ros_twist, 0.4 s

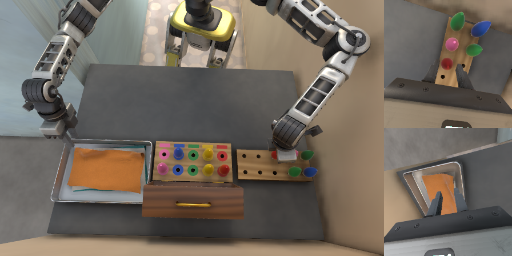R 660 -216 889, 31 10 -95, -89 -31 -32, 28. L 443 461 884, -11 29 -95, 93 36 0, 41. Base. Camera 730 227 1561, -35 -11 -93, -35 94 2

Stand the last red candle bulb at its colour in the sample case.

right_twist: {linear: {x: 0.000, y: 0.000, z: 0.000}, angular: {x: 0.00, y: 0.00, z: 0.00}}
right_gripper: {position: 0.028}
left_twist: {linear: {x: 0.001, y: 0.000, z: -0.074}, angular: {x: 0.00, y: 0.00, z: 0.00}}
left_gripper: {position: 0.041}
cmd_vel: {linear: {x: 0.000, y: 0.000}, angular: {z: 0.000}}
